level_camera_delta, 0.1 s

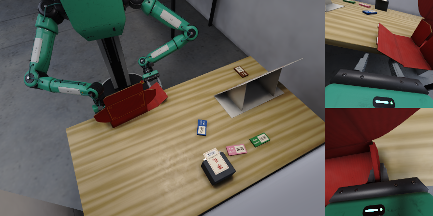R -351 971 572, 16 93 -33, -86 -3 -50, 9. L -72 1005 833, 42 39 -82, -89 -1 -46, 60. Base. Camera 1777, -3 83 55, 100 3 0

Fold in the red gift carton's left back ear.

R499502499499501503495 L500501500500500500500 B500500500
